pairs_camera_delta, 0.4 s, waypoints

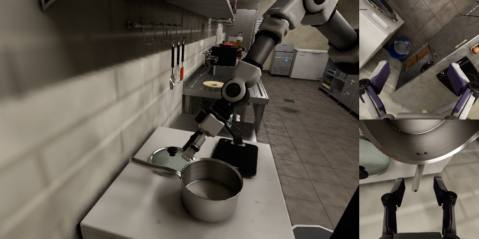R 23 96 598, -61 77 19, -4 20 -98, 51. L 468 5 87, -4 91 42, 50 38 -77, 96. Camera 482, 4 -91 -42

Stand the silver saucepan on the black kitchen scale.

R: position x=+29 y=+40 z=-74 rotation rx=+7.3 ry=+11.0 rz=+3.8 grip=-5 | L: position x=+0 y=+1 z=-1 rotation rx=+0.1 ry=+0.0 rz=+0.1
